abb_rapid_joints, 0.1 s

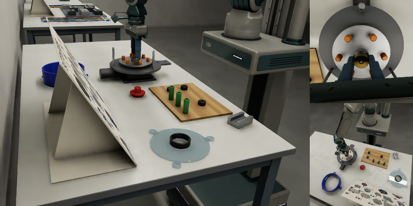R joints -13 43 -38 118 47 35 119, 480 -131 101, -1 0 -100, 5 -100 0, 30. Torso joints 612. Base. Camera 897 982 431, -38 -82 -42, -92 40 4
MoveAbsJ [-13.4,43.4,-37.9,118.1,46.9,35.0,119.5], vmax, fine, tool0;
g_MoveTo 30.4;
Set_torso [611.6];
Set_base [0.0,0.0,0.0];

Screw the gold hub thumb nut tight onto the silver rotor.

MoveAbsJ [-16.8,45.3,-42.3,118.0,50.8,37.2,135.0], vmax, fine, tool0;
g_MoveTo 0.0;
